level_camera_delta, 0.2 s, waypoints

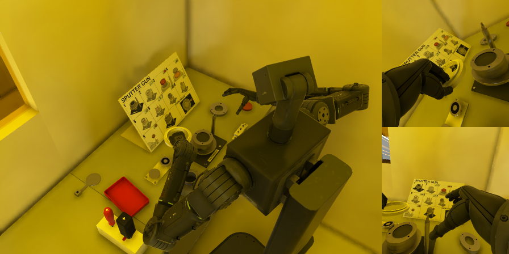R 179 1025 1050, -73 65 -21, -59 -45 67, 81, tips 13 -10 103, 18 89 104, 3 90 105, -11 90 102, -24 88 86. L -41 1096 875, -5 95 31, 27 31 -91, 8, tips 12 -28 104, 19 -48 106, 5 -49 105, -9 -36 47, -18 -35 43. Base. Camera 1249, 0 75 66, 100 0 0

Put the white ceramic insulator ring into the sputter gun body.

R500500500t500500500i500500500m500500500r500500500l500500500 L555499520504525500492t502486495i499509497m499507496r500501500l500500500 B500500500
